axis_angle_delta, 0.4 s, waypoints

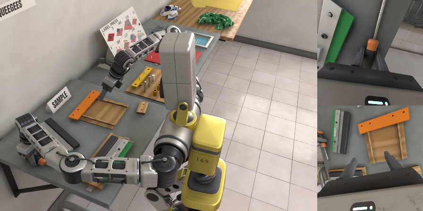R 426 -135 1023, 40 9 -91, -4 -99 -12, 80. L 599 194 865, 0 0 -100, 9 100 0, 32. Base. Camera -77 853 1861, 19 -75 -63, -96 -29 5

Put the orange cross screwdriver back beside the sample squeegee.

right position: 0.0 0.0 0.0
left rotation: -0.43 0.51 0.74 0.1; gripper: 5.2
base: 0.0 0.0 0.0
